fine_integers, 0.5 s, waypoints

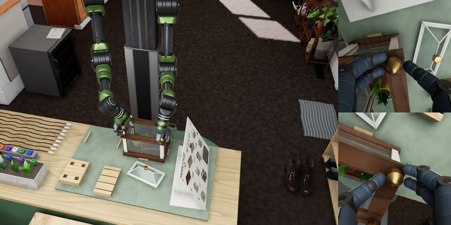R 606 95 1030, 1 -2 -100, 47 -88 2, 25, tips 0 -22 146, 12 21 146, -12 21 147. L 606 321 1030, -1 0 -100, 97 -24 -1, 25, tips 0 21 145, 12 -20 146, -12 -21 147. Base. Camera 1686 591 2301, -71 -15 -69, -22 97 1
60585,9514,102964,30312,7610,35,2542,0,-2177,14561,1151,2070,14634,-1151,2079,14675,60608,32056,102989,-24654,-19361,131,2499,0,2140,14518,1151,-2028,14630,-1152,-2108,14683,0,0,0

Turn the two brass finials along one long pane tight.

60480,9618,103099,30250,8270,-12,256,0,-792,14077,1151,1057,14359,-1152,914,14305,60744,31960,103071,-24289,-19953,27,208,0,476,13925,1152,-630,14248,-1152,-620,14239,47,-49,-1
